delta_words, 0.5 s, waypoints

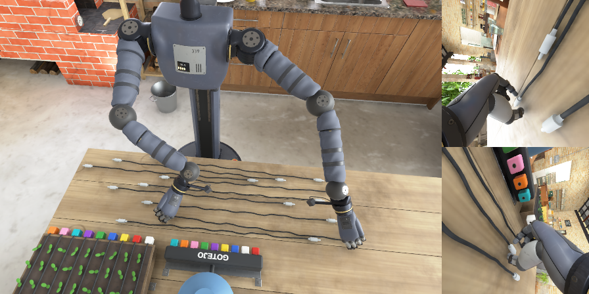R -223 974 418, -57 82 7, -15 -2 -99, 13, tips 15 27 124, 15 67 125, 6 43 73, -10 40 65, -22 39 59. L 493 976 317, 56 82 -10, 15 2 99, 17, tips 15 -24 124, 16 -69 125, 6 -43 75, -10 -40 66, -21 -39 60. Base. Camera 990, 0 79 61, 100 -1 0

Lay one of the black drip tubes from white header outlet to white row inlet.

R down 4 ccw 1 tipleft 1 close 1t500502500i500497500m500500501r500500500l500500501 L left 1 down 4 ccw 1 close 4t500495500i499503500m500500500r500500500l500500500 B500500500
